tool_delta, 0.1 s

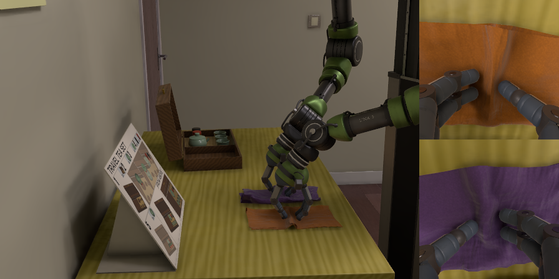R 200 602 1499, -1 100 -1, 100 1 1, 24, tips 0 -22 146, 12 20 146, -12 20 146. L 207 602 1335, 0 100 0, -100 0 1, 22, tips 0 19 145, 12 -20 146, -12 -20 146. Base. Camera 619, -1 27 96, 100 3 0

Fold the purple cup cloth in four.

R501502503499500500492t500505500i500496500m500497501 L501498503501500500492t500495500i500504500m500504500 B500500500
